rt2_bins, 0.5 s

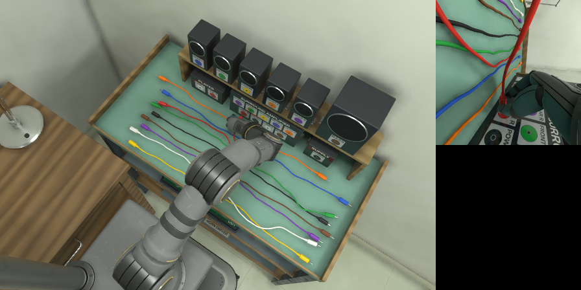R 575 77 32, 65 18 -74, -22 97 5, 2, tips 12 28 105, 14 49 106, 6 37 54. Base. Camera 111 -148 1062, 32 21 -92, 56 -83 0

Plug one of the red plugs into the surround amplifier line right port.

0 131 128 128 128 128 128 255 128 130 128 128 126 127 128 128 128 128 128 128
